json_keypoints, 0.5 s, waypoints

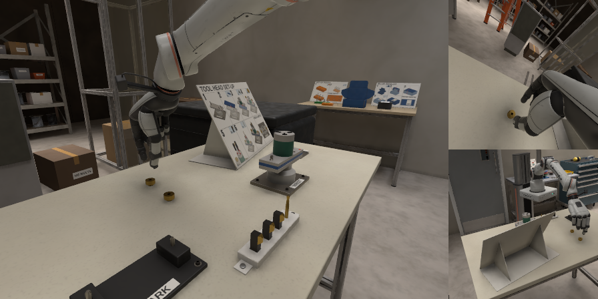R 838 -398 82, 3 -1 -100, 89 -45 3, 24, tips 21 35 177, 21 98 178, 9 62 105, -14 57 94, -30 56 85. Base. Camera 417 90 296, 36 -88 -30, -93 -38 0
{"arm": {"points": [834.0, -397.2, 202.0, 818.2, -387.9, 81.5, 857.1, -407.7, 82.7], "thumb": [21.2, 34.9, 176.5], "index": [21.5, 98.1, 178.3], "middle": [8.8, 61.7, 105.4], "ring": [-13.8, 57.1, 93.5], "little": [-29.9, 55.8, 84.9]}, "base": [0.0, 0.0, 0.000]}

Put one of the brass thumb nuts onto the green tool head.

{"arm": {"points": [835.9, -396.1, 186.4, 820.7, -388.1, 65.7, 859.8, -407.6, 67.4], "thumb": [21.4, 34.8, 176.5], "index": [21.1, 97.8, 178.3], "middle": [8.7, 61.9, 106.0], "ring": [-13.9, 57.4, 93.5], "little": [-30.3, 55.8, 85.2]}, "base": [-0.1, -0.1, 0.000]}
